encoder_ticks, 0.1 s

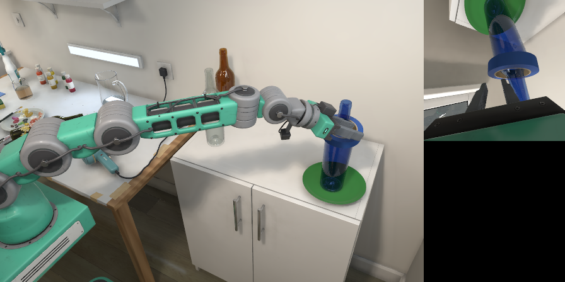R joints 49 69 1 28 0 22 0, 658 -679 265, 58 -66 -49, 75 66 0, 36. Torso joints 539. Camera -148 -768 826, 66 45 -61, 51 -86 -9
2601,2828,2059,2367,2050,2294,2049,36,539

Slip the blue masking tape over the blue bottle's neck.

2601,2826,2061,2369,2050,2293,2049,36,539
